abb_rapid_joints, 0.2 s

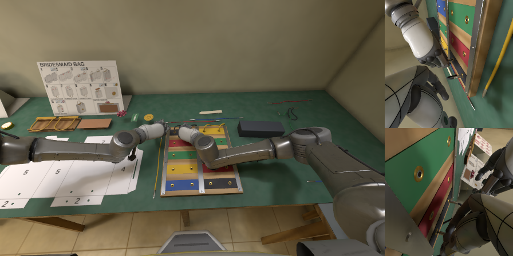R joints 53 36 -92 104 -23 -58 30, 635 -12 47, 85 -24 -48, 27 96 0, 0, tips 19 46 123, 19 60 124, 7 48 69, -11 46 61. L joints 56 60 -96 112 -36 -36 44, 630 147 82, 87 11 -49, -12 99 0, 20, tips 16 -25 122, 17 -76 124, 6 -47 80, -11 -44 71. Torso joints 732. Base. Head -2 49. Camera 134 -2 628, 66 -3 -75, -4 -100 0
T_ROB_R: MoveAbsJ [52.6,35.9,-92.0,104.5,-23.4,-57.7,29.6], vmax, fine, tool0;
T_ROB_R: g_MoveTo 0.0;
T_ROB_R: Set_thumb [18.8,45.5,122.8];
T_ROB_R: Set_index [19.0,60.3,123.9];
T_ROB_R: Set_middle [7.3,48.2,68.7];
T_ROB_R: Set_ring [-10.7,46.5,61.4];
T_ROB_L: MoveAbsJ [55.5,60.5,-95.5,111.6,-36.5,-35.6,43.5], vmax, fine, tool0;
T_ROB_L: g_MoveTo 20.3;
T_ROB_L: Set_thumb [15.5,-25.3,122.3];
T_ROB_L: Set_index [17.1,-76.4,123.8];
T_ROB_L: Set_middle [6.4,-47.1,80.0];
T_ROB_L: Set_ring [-11.1,-43.6,70.8];
Set_torso [732.1];
Set_base [0.0,0.0,0.0];
Set_head [-2.3,48.6];

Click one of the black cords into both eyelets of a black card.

T_ROB_R: MoveAbsJ [52.6,35.7,-92.0,104.3,-23.4,-57.7,29.6], vmax, fine, tool0;
T_ROB_R: g_MoveTo 0.3;
T_ROB_R: Set_thumb [23.8,76.5,103.8];
T_ROB_R: Set_index [25.0,32.3,104.9];
T_ROB_R: Set_middle [7.3,48.2,67.7];
T_ROB_R: Set_ring [-10.7,46.5,60.4];
T_ROB_L: g_MoveTo 20.4;
T_ROB_L: Set_thumb [16.0,-25.4,122.4];
T_ROB_L: Set_index [17.1,-76.4,123.7];
T_ROB_L: Set_middle [6.6,-47.5,79.7];
T_ROB_L: Set_ring [-11.1,-43.5,70.1];
